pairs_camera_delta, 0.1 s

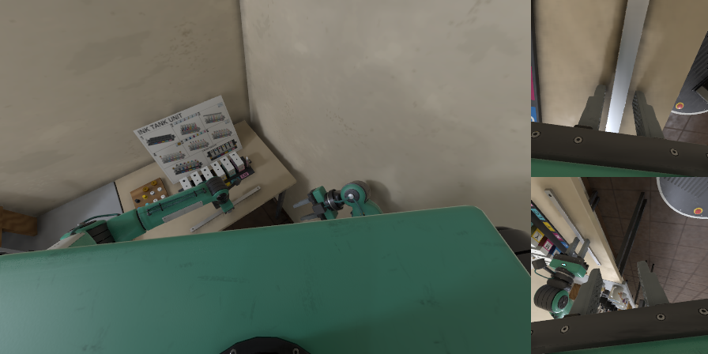R 131 130 664, -67 39 63, 48 87 -2, 44. L -184 145 853, 0 49 87, 57 71 -40, 34. Base. Head -6 61. Camera 827, 0 -49 -87

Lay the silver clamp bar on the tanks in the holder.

R: position x=+0 y=+0 z=+0 rotation rx=+0.0 ry=+0.1 rz=+0.0 | L: position x=+0 y=+0 z=+0 grip=-34 | base forward=+0 left=+0 turn_left=+0.0 | head pan=+0.1 tilt=+0.0
